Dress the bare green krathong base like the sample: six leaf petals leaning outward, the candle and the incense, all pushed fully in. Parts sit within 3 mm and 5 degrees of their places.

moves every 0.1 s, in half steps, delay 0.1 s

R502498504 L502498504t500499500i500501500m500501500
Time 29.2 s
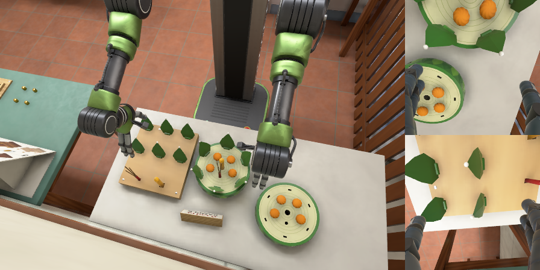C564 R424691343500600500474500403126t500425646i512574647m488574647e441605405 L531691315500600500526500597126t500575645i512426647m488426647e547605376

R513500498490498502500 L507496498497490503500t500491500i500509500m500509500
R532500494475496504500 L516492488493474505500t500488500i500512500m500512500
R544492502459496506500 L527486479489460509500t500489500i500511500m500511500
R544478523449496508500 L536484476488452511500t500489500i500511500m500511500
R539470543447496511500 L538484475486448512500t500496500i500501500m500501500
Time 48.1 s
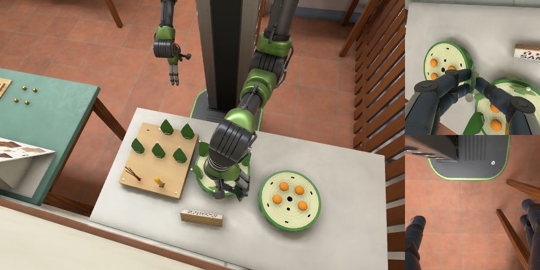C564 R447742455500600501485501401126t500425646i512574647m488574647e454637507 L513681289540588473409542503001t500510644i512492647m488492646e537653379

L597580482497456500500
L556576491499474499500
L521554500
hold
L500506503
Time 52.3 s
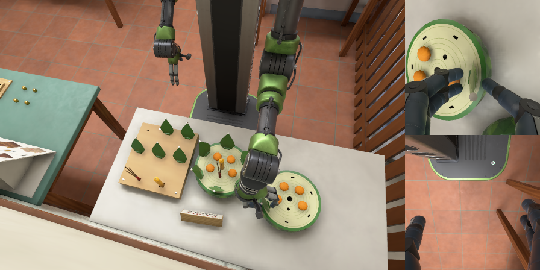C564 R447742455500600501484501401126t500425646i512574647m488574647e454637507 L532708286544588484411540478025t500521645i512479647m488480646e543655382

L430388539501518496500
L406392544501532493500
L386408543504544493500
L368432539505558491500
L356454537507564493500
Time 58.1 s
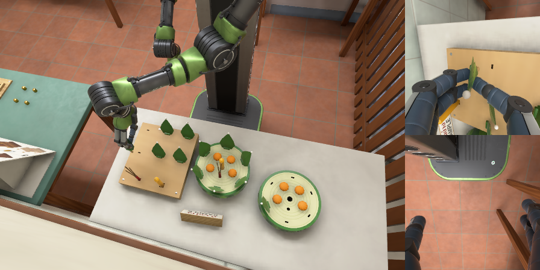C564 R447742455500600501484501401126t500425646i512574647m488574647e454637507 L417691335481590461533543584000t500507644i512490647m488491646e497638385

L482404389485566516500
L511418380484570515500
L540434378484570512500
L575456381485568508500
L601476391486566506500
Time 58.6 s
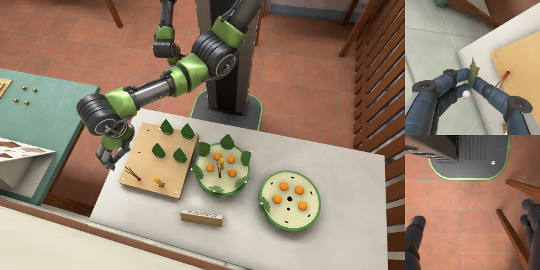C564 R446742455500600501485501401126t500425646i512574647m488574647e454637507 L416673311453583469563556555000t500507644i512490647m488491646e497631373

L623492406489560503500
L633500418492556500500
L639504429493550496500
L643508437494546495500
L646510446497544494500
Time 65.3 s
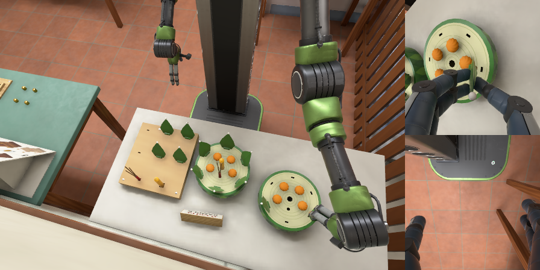C564 R447742455500600501484501401126t500425646i512574647m488574647e454637507 L569698273481589542563544436000t500507645i512490646m488492646e559631346

hold
hold
L496502502490500493500
L496506502484500488500
L494510503485502489500
L496508502
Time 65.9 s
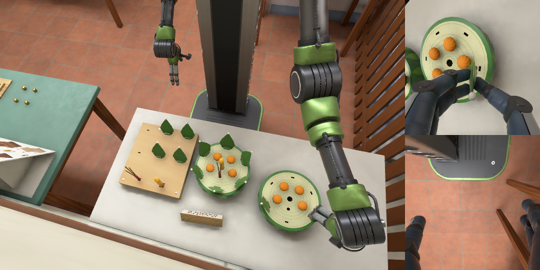C564 R447742455500600501484501401126t500425646i512574647m488574647e454637507 L569699273483591538565540435000t500507645i512490646m488492646e558634349

L499508501497500497500
L500512500
L501514501
L500516503
hold
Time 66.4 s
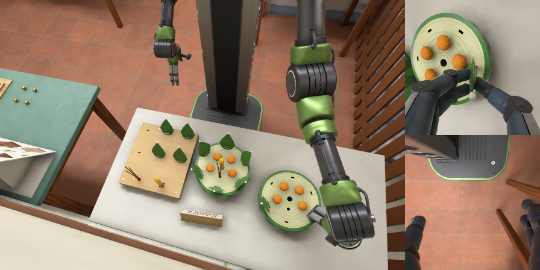C564 R447742455500600501485501401126t500425646i512574647m488574647e454637507 L568701273486593535566535433000t500507645i512490646m488492646e557636351

hold
hold
L499508501
L499516501
L499522501
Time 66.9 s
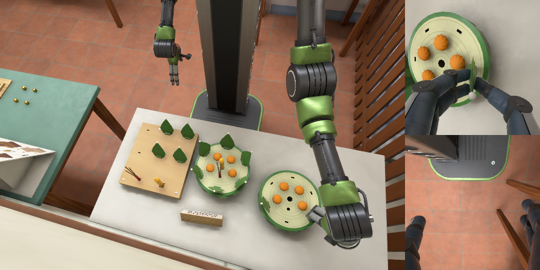C564 R447742455500600501484501401126t500425646i512574647m488574647e454637507 L568703273486593535566535433000t500507645i512490646m488492646e557636351

L500522503501502501500
L501518501
L501512501t500483491i500519490m500516492
L499504501t500494498i500507498m500506498
L499502504t500501500i500499500m500499500
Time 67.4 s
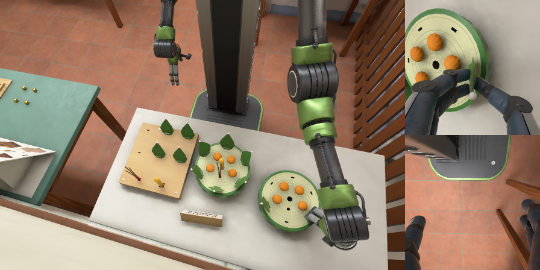C564 R447742455500600501485501401126t500425646i512574647m488574647e454637507 L569707273486592536565536433000t500507645i512490646m488492646e558634349

Lt500502500i500498500m500498500
Lt500503500i500497500m500497500
Lt500504500i500496500m500496500
Lt500513500i500489500m500489500
Lt500511500i500492500m500491500
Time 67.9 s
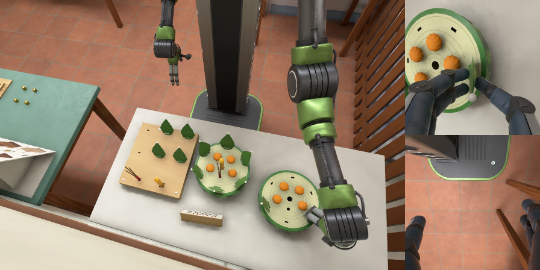C564 R447742455500600501484501401126t500425646i512574647m488574647e454637507 L568708273486592536565536433007t500511645i512487646m488488646e558634349

Li500495500
hold
L503480494
L506450481
L490422469496502499500
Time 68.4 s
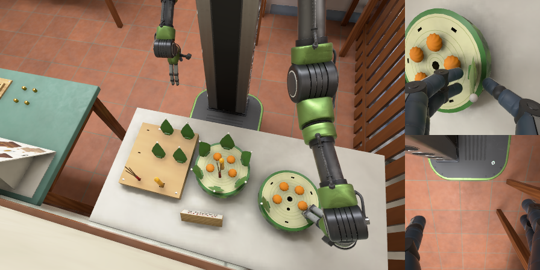C564 R447742455500600501484501401126t500425646i512574647m488574647e454637507 L568707273486592536565536433026t500522645i512479646m488479646e558634349

L458412462489508501500
L416418473483514501500
L382428493477518501500
L364442517476520500500
L355452536474520498500
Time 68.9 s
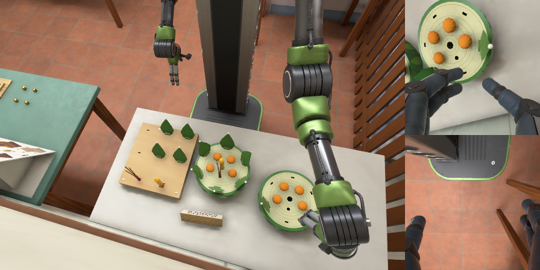C564 R447742455500600501484501401126t500425646i512574647m488574647e454637507 L558691266488595528560530426026t500522645i512479646m488479646e553635350

L354460546476522500500
L354466554476524500500
L357470560476524500500
L359474564476524500500
L360474568477526501500
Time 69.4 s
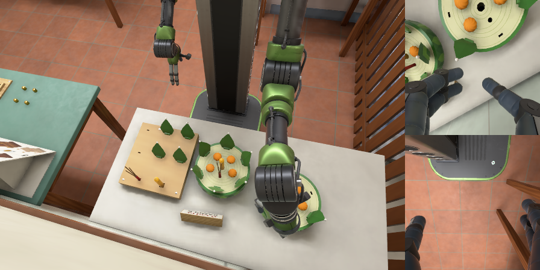C564 R447742455500600501485501401126t500425646i512574647m488574647e454637507 L527682275492599511547514413026t500522645i512479646m488479646e541646365

L364476574477526501500
L367480579476528500500
L371484586476528500500
L379490595476532500500
L388496606476532500500
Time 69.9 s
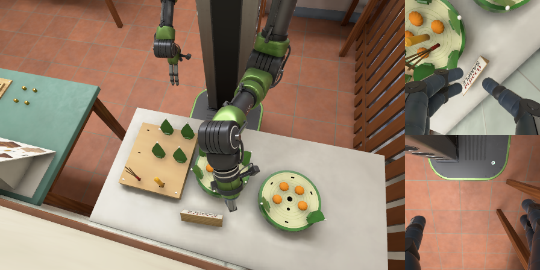C564 R447742455500600501485501401126t500425646i512574647m488574647e454637507 L497678290494600495528497404026t500522645i512479646m488479646e533653381

L398506619476534497500
L410512626476534497500
L420522633476536497500
L429532635477538496500
L434550629477538493500
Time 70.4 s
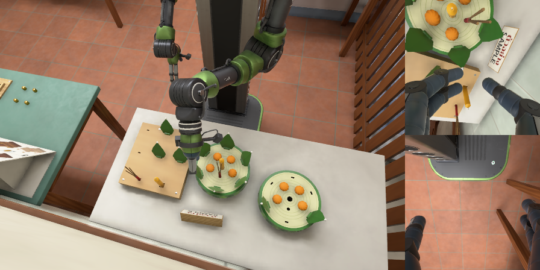C564 R447742455500600501485501401126t500425646i512574647m488574647e454637507 L475679314493597478504478403026t500522645i512479646m488479646e536659400

L441570616475538491500
L451582585480532493500
L467586543487522496500
L482566508494512497500
L493540496
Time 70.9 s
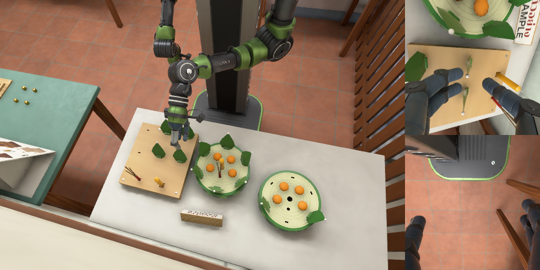C564 R447742455500600501484501401126t500425646i512574647m488574647e454637507 L463693336491593464478463410026t500522645i512479646m488479646e546662412

L498516496
hold
L503500500
hold
hold
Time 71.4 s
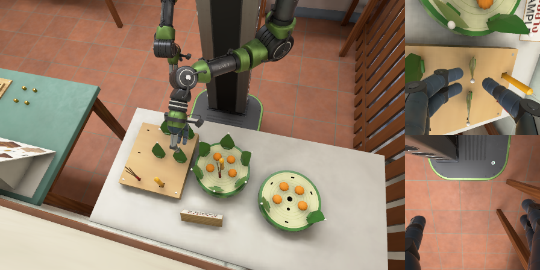C564 R447742455500600501485501401126t500425646i512574647m488574647e454637507 L462698335491593464476463410026t500522645i512479646m488479646e546662412

hold
L504500498
hold
hold
hold
L497516494496500502500
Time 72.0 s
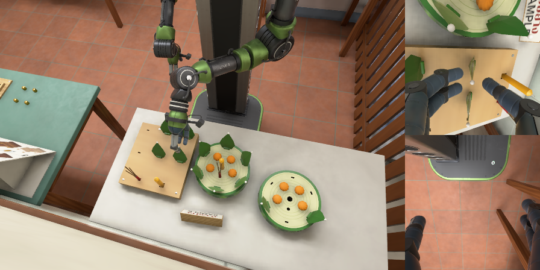C564 R447742455500600501484501401126t500425646i512574647m488574647e454637507 L462698335491593464476463410026t500522645i512479646m488479646e546662413

L494534489496502502500t500497500i500504500m500503500
L492552482494502500500t500496500m500504500
L492556479t500496500i500505500
L495550479t500496500i500505500m500504500
L496540483t500496500i500505500m500504500
